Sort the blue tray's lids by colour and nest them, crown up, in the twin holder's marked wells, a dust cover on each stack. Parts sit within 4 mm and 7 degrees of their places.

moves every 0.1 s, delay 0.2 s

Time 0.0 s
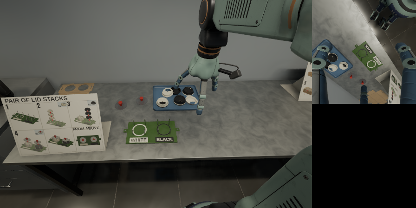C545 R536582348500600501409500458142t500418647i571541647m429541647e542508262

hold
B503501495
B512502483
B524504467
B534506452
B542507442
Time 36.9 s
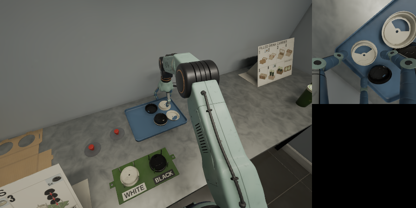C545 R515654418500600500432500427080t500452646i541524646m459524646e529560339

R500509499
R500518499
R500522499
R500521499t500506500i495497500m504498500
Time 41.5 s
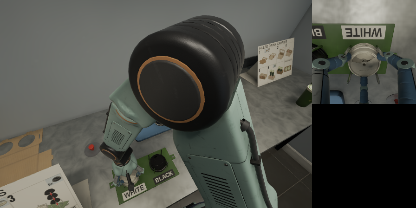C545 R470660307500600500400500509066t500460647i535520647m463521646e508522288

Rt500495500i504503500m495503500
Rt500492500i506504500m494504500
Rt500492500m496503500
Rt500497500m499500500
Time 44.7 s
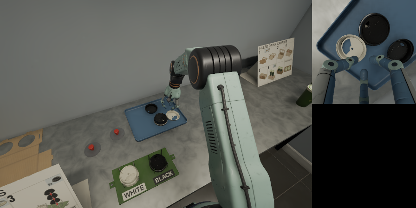C545 R521654402489599495436497577026t500478646i518510646m482510646e535547332

Rt500504499i496498498m504498498
R499504500t500499502i504502502m497502502
R499512500t500499501
R498518499
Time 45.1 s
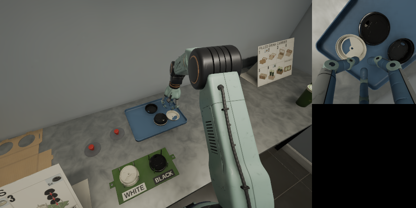C545 R521654402490599495436497577020t500480646i514508645m485509645e535546332

R497520499
R498518499
R499511500
R500506499
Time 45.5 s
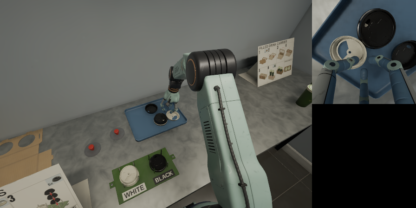C545 R520662402490599495436497577026t500479647i518510647m482510647e534550334

hold
hold
Rt500504501i495497500m504497500
Rm505497500
Rt500505500i495497499
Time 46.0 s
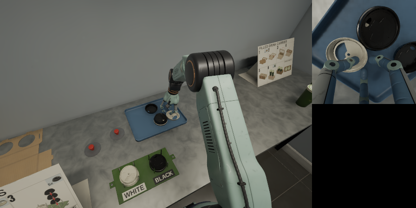C545 R520663402490599495436497577024t500480646i517510647m483510647e534551335

R499501501t500506500i494497500m505497500
Rt500506500i499500500m501500500
Rt500505500
Rt500505500
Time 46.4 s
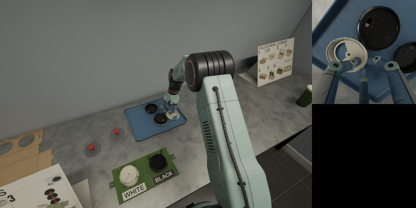C545 R520663402490599495436497577012t500487647i513507647m487508647e534551335

Rt500505500i500500499
Rt500505500
Rt500502498i495497497m505496497
Rt500504497i491494496m509494496
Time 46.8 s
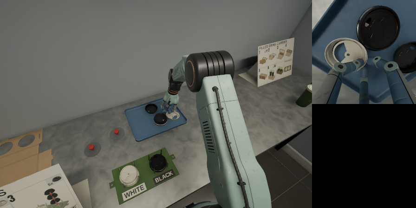C545 R520664402490599495436497577010t500493647i513508647m487509647e534551335

hold
Ri494495497m506496497
Rm503497498
Rt500505497
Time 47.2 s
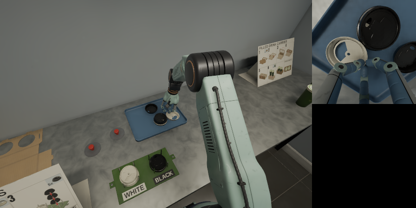C545 R520663402490599495436497577004t500493646i510507646m491507646e534551335

R500499500
R501492499
R503483497501500501500
R504477490504496508500t500504498i496495497
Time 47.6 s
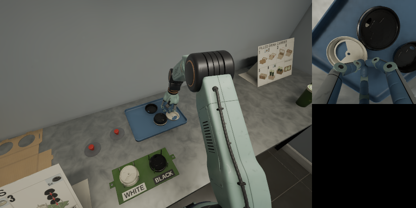C545 R520661401489599495436497577004t500494646i510506646m491506646e534550334

R505475481508490516500
R506475475511488520500
R507475472512487522500
R508479471512487523500
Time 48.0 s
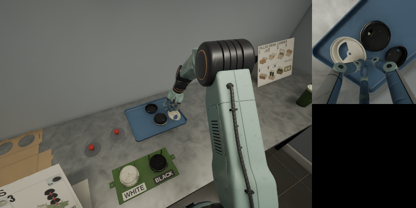C545 R522652395470595504430476568004t500493646i510505645m491506646e540537325

R508484470512487523500
R508490468512486523500t500505497i497496498m502496498
R508496466512486524500
R509503465512486524500
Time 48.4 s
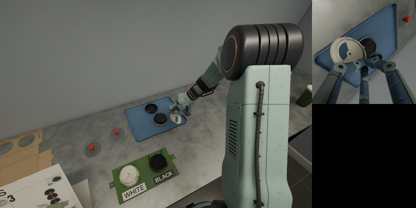C545 R524644379436576511434438543004t500493646i510505645m491506645e550530318

R509508464512486523500
R510511465512487523500
R511512468512487523500
R514513478512487523500
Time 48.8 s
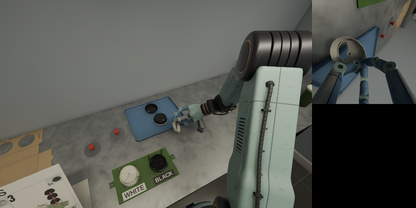C545 R528646364413548508454413517004t500493646i510505645m491506645e562537323

R518513490511487521500
R523510497507492513500m501496499
R526505499502497505500
R527504500
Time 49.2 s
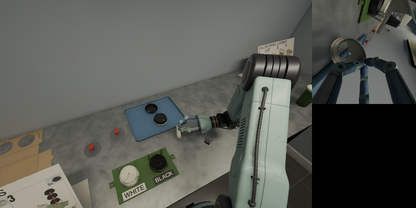C545 R536650359403524499476403500004t500493645i510506645m490506646e575554332

R528506501
R527509501500500500500
R525512501t500505498i498497499m501497499
R517509500t500502499i499499500m500499500
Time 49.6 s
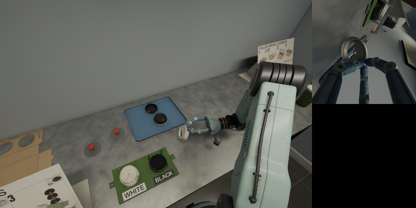C545 R547652359403524499476403500004t500492646i510505645m490506646e583559332

R509503500t500499500i501500500m499501500
R507499500t500497500i503501500m497502500
R510498500t500496500i505502500m495502500
R516496501t500487499i511506500m489505500
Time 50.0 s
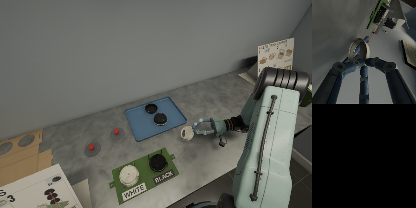C545 R553654359403524499476403500007t500490646i511506646m489507646e587562332

R520495501t500488500i507504501m493504501
R514496500i505503501
hold
Rm499500500
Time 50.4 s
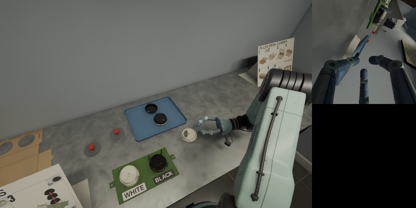C545 R560653359403524499476403500028t500478646i519511646m481511646e590562330

hold
R500500500500500499500t500496500i503502500m496502500
R497500500500500491500i504502500
R493499501499501482500
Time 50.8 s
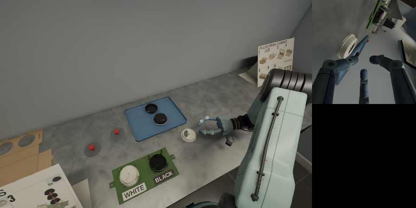C545 R560653359403525499475403500031t500476646i520511647m480512646e590562330

R490498500499502476500t500495500i505503500m495503500
R490499500499501475500t500496500i503502500m497502500
R491499501499501475500t500493500i506504500m494504500
R491499501499502474500t500497500i503502500m497502500
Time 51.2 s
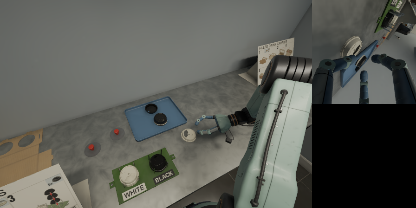C545 R557653360416554500447416502043t500470646i525514647m475515647e580546325

R490499500499501474500t500493500i507504500m493504500
R489499500499501474500t500497500i503502500m497502500
R489500501499501474500t500492500i507504500m493504500
R489500501499502475500t500497500i503502500m497501500
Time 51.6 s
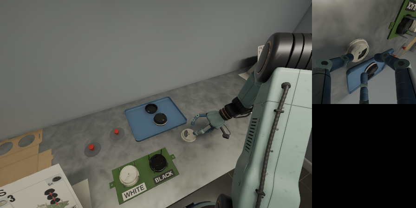C545 R553654360442581501419442505056t500464646i531518647m469518647e565532317

R490500500499502475500t500492500i508504500m492504500
R490500500498501475500t500497500i503502500m497502500
R489500501498501474500t500491500i508505500m492505500
R489501501499502475500
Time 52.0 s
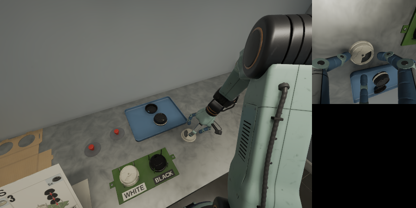C545 R550654360476597500403476508070t500457647i537521647m463521647e551524310

R493500502500501483500
R498500501
hold
hold
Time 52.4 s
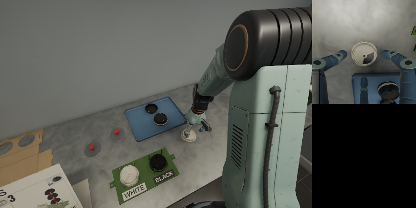C545 R547654361500600500400500509083t500450647i543525647m457525647e543523308

hold
hold
R498509501
R497519501t500501500i499499500m501499500
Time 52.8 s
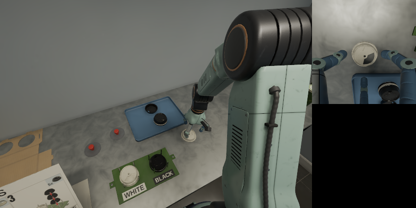C545 R547654361500600500400500509083t500450647i543525647m457525647e543523308

R497523501t500505500i495497500m506497500
R499521500i496497500m504498500
R500515500t500501500i499499500m501499500
R500508500t500505499i494496499m506496499
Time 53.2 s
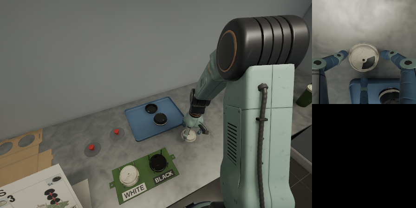C545 R546663361500600499400500509076t500454647i540523647m461523647e543528314

Rt500505500i496498500m504497500
R500501500i496498500m504497500
Rt500500501i499500500m500500501
Rt500503499i495497499m505497499
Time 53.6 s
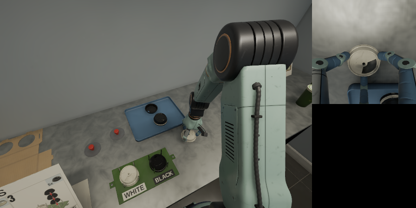C545 R546665361500600500400500509066t500458646i535520646m464520647e543529316

R500500500t500507499i491495498m509495498
R500499500t500509498i488493497m512493497
R500495500
R500480500m512493497
R498467498
R488467491
R475475483
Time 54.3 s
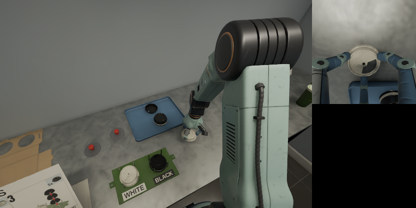C545 R546657361500600500400500509066t500459646i535520646m465520647e542524310

R464483475
R459489471500500500500
R457491469
R456492469
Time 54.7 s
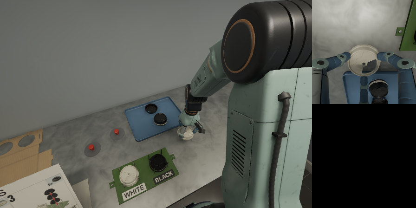C545 R534650353500600500400500509066t500459646i535520646m465520647e537518298

R456492469
R455492469
R454491467499500500500
R453491466
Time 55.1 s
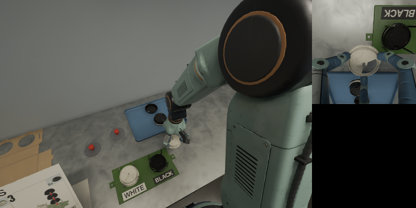C545 R515646339500600501400500509066t500459646i535520646m465520647e533514288

R453493466
R454495468
R457497470
R459498471
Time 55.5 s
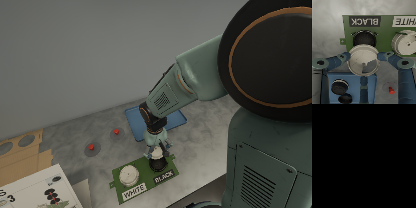C545 R492642323501600501400501509066t500459646i535520646m465520647e529513282

R458500471
R459504471500500501500
R470512479
R483519489
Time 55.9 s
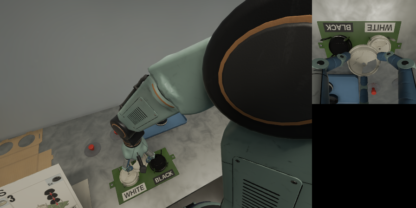C545 R476642312501600500400501509066t500459646i535520646m465520647e523514280

R493522496
R498521499i489495498
R500520500
R501519500
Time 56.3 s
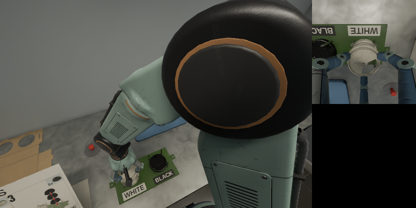C545 R470651307500600500400500509066t500459646i535520646m465520647e515518284

R501517500
R500513500t500506499i492496499m509495498
R500508500t500502500i497499500m503498500
R500504500t500499500i501500500m499501500
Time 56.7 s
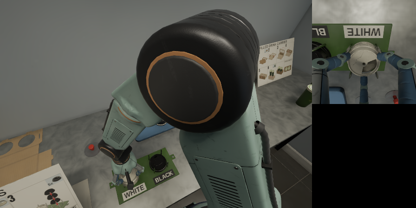C545 R470657307500600500400500510066t500459646i535520646m464520647e510521287

R500502500t500497500i503501500m497502500
Rt500495500i505502500m495503500
Rt500494500i506503500m494503500
Rt500496500i505503500m495503500
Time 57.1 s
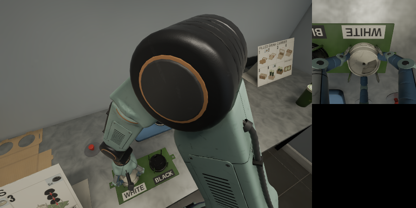C545 R470659307500600500400500510070t500456646i537521646m463522647e509521288

Ri502502500m498501500
R500487500
R499468500
R502460504
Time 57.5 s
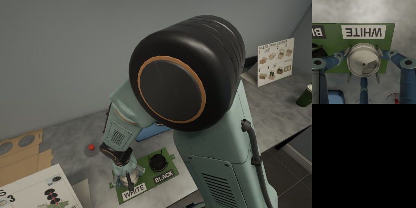C545 R470659307500600500400500510081t500452646i542524646m458524647e511520287

R506465511
R511478524
R515492536i501500500
R519500543
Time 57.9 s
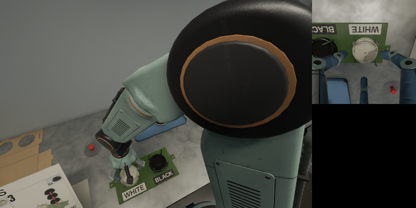C545 R472643313500600500400500509081t500452646i541524646m458524647e521515282

R521503546
R522503548
R521504548t500499500
R521504547
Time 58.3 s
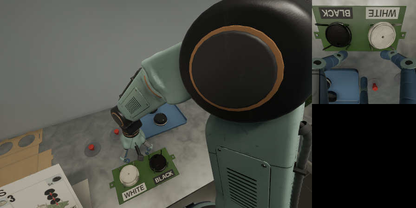C545 R480643330500600500400500509081t500452646i542524646m458524647e522517289

R521504547
R522504548
R522504548500500500500i501501500m499501500
R522504549
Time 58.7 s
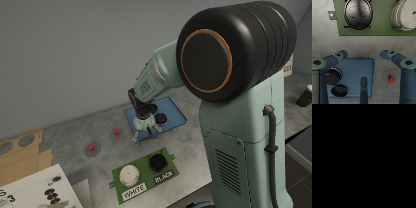C545 R491645353500600500400500509082t500451646i542524646m458524647e523522300

R522504549
R522506548
R523509549t500499500
R519513541
